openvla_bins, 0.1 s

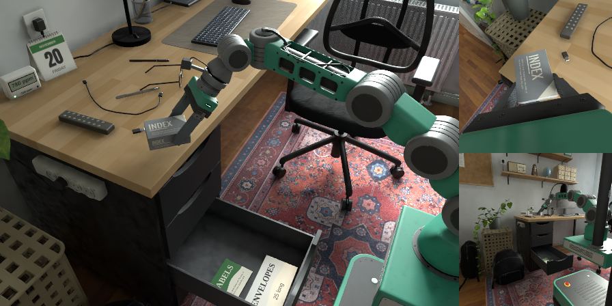R -148 -61 1031, -61 70 36, -30 -63 71, 78. Camera 1229, 0 -75 -66

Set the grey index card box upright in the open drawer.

138 129 127 128 131 131 159
